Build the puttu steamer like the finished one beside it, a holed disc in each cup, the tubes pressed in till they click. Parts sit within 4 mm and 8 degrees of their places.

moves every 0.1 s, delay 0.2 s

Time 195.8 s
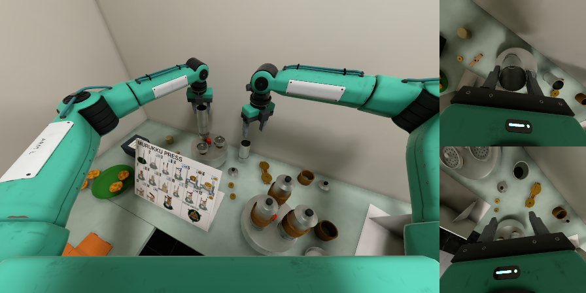C547 R531605365500600500590500544071e612546319 L474611410499599517600501500056e411560332 E500547

L499504499
L500503498
L500503498
L499504499
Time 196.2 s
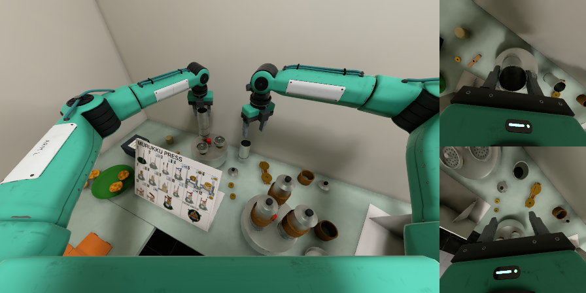C547 R531605365500600500590500544071e612546319 L474615410499599517600501500056e412562332 E500547

L499504499
hold
hold
hold
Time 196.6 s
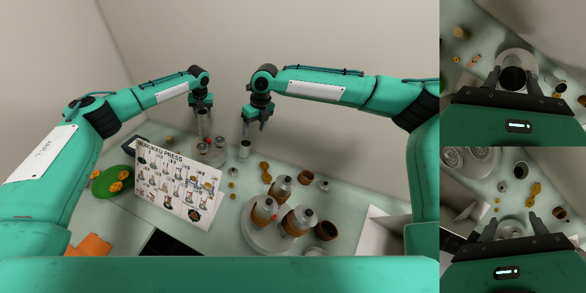C547 R531605365500600500590500544071e612546319 L474617410499599517600501500056e412564332 E500547

L500501498
L500505498
L499507499
L499509499
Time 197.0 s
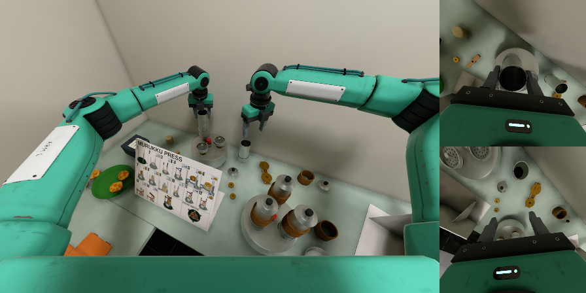C547 R531605365500600500590500544071e612546319 L474618410499599517600501500056e412564332 E500547

L499512499e503505500
L499516499e503507500
L499519500e502509499
L499522500e502510499
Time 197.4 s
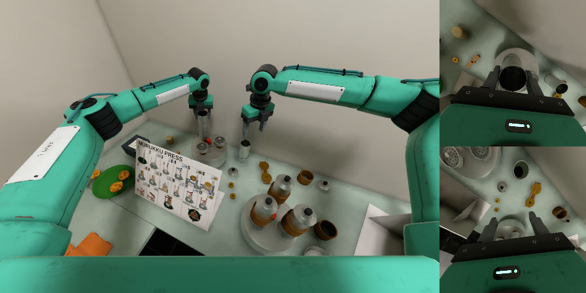C547 R531605366500600500590500544071e612547320 L474619411499598518600501500056e412565333 E500547

hold
hold
L499519499
hold
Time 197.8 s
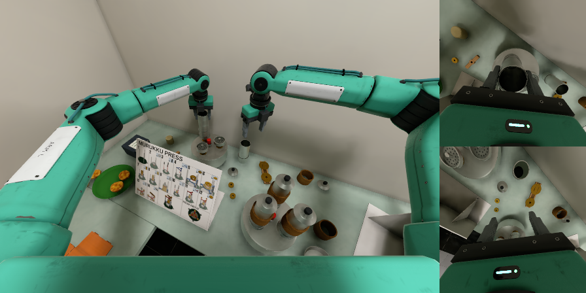C547 R531605366500600500590500544071e612547321 L474620412499598518600501500056e412565333 E500547

hold
L499509499
L499501499
L499498498
L499495498
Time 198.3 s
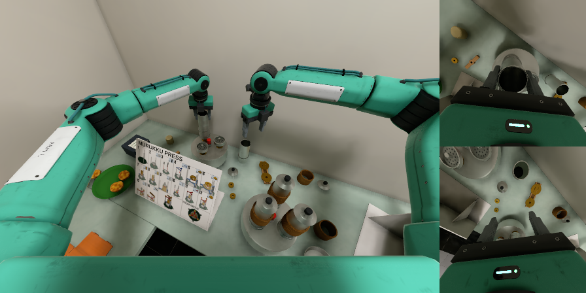C547 R531605366500600500590500544071e612547320 L474620411499598518600501500056e412565333 E500547

L499493497
L500492497
hold
L499497498
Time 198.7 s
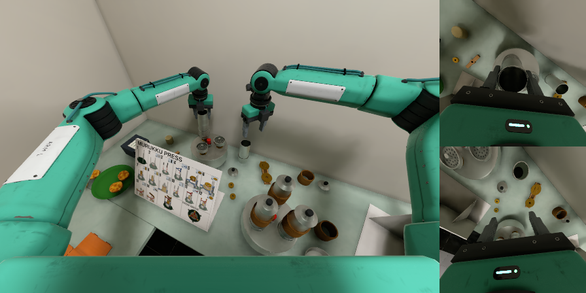C547 R531605365500600500590500544071e612546319 L474619410499599517600501500056e412564332 E500547

hold
hold
hold
L500500498
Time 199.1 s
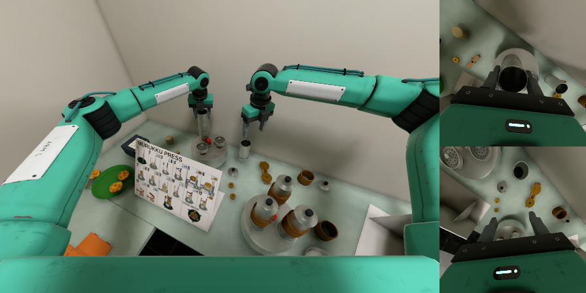C547 R531605365500600500590500544071e612546319 L474618410499599517600501500056e411564332 E500547

L500503498
L500504499
L499502499
L499500498
hold
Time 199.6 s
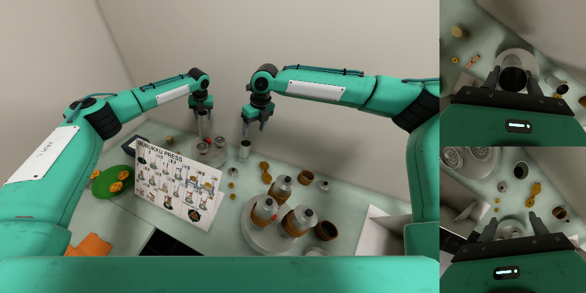C547 R531605365500600500590500544071e612546319 L474620410499599517600501500056e412565332 E500547

hold
hold
L500500499500500500512
hold
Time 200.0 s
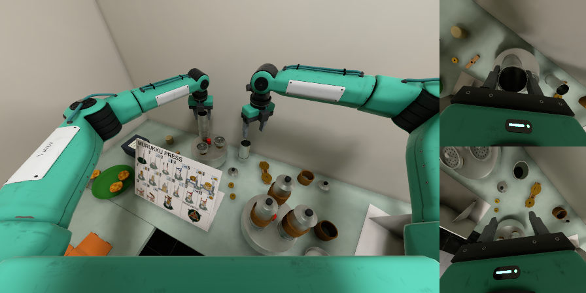C547 R531605365500600500590500544071e612546319 L474620411499598517600501500056e411565332 E500547

hold
hold
L499495498
L499489498
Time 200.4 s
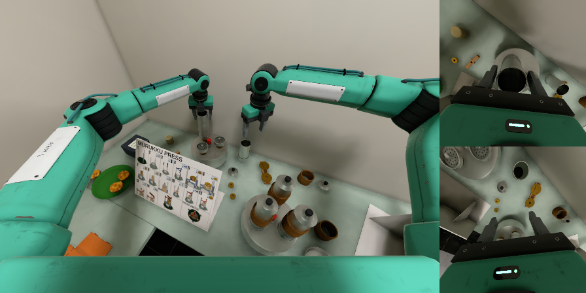C547 R531605365500600500590500544071e612546319 L474620411499598517600501500068e412565332 E500547

L499479499
L500467499
L499465493499500500503e501482500
L496472484498499500500
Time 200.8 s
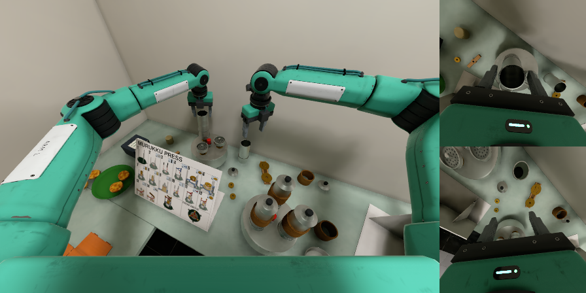C547 R531605365500600500590500544071e612546319 L474611411499598517600501500068e412561332 E500547

L492485472497499500504
L487499460496499500500
L485509452495498500505e466507488
L485514449495497499500e466507487
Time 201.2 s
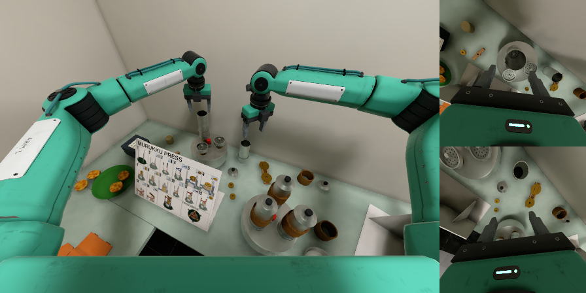C547 R531605365500600500590500544071e612546319 L472604402499599514600501501075e406557331 E500547

L486518449495498499503
L487521451494498500500
L488525455494498500500
L489529461495498500500
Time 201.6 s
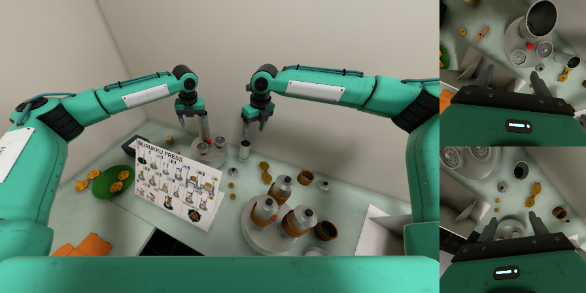C547 R532605365500600500590500544071e612546319 L466611380500600508600500504083e391560325 E500547

L492527472496498500500
L496520485497499500500
L499512494
hold
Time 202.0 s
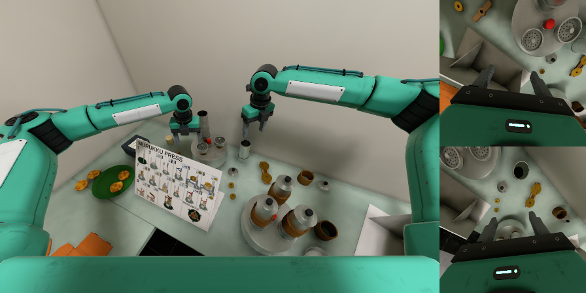C547 R532605365500600500590500544071e613547319 L462623366500600501600500507083e382567320 E500547

hold
hold
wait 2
L501499499
hold
